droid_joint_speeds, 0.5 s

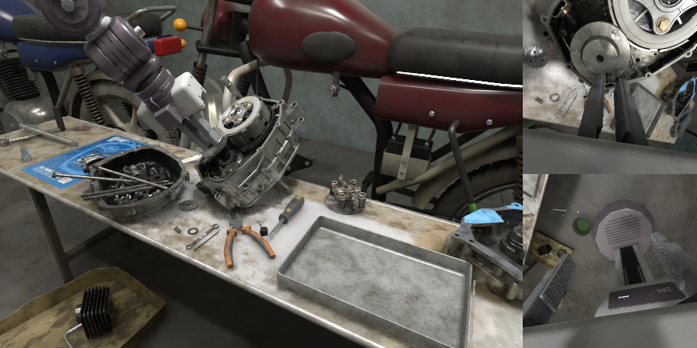R joints 138 4 -85 115 -72 47 -149, 306 44 493, 0 0 -100, 0 -100 0, 104. L joints 48 102 -95 104 -7 -7 -26, 370 611 151, 59 10 -80, 75 -42 51, 13. Torso joints 528. Camera 288 14 406, 25 85 -47, 96 -29 0

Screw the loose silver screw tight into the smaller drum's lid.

[0.00, 0.00, 0.00, 0.00, 0.00, 0.00, 0.00, 0.00, 0.16, 0.00, -0.03, -0.01, -0.15, -0.01, 2.06, 0.87, 0.001]
